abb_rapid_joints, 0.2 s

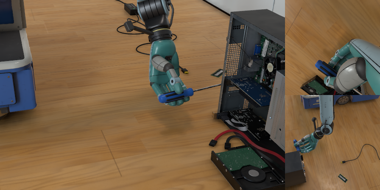R joints -89 93 37 27 -67 44 -42, 459 617 93, 97 12 -22, -21 -11 -97, 18, tips 19 39 148, 26 75 149, 5 74 149, -15 72 145, -33 70 130. Camera 1283 236 573, -83 29 -47, 32 95 3
MoveAbsJ [-88.9,92.8,36.6,26.6,-67.4,44.2,-42.4], vmax, fine, tool0;
g_MoveTo 18.1;
Set_thumb [19.0,38.6,147.8];
Set_index [25.9,75.2,149.3];
Set_middle [5.2,73.7,149.2];
Set_ring [-15.1,71.5,144.5];
Set_little [-32.6,70.2,129.9];

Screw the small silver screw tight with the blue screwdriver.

MoveAbsJ [-88.9,92.7,36.6,26.8,-67.1,44.3,-42.3], vmax, fine, tool0;
g_MoveTo 3.5;
Set_thumb [18.3,55.4,142.7];
Set_index [25.0,65.9,146.7];
Set_middle [4.7,67.7,147.0];
Set_ring [-14.6,70.3,144.6];
